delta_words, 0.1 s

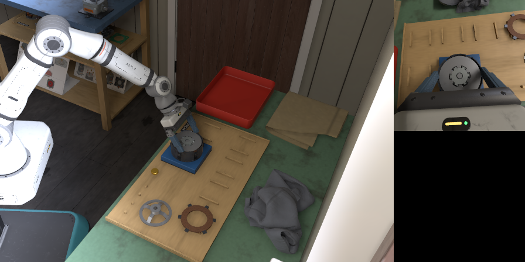R 22 1091 1126, 48 85 -24, -46 1 -89, 104. Base. Camera 1188, 3 68 73, 100 -5 0

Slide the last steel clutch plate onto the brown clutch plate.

R right 0 close 4
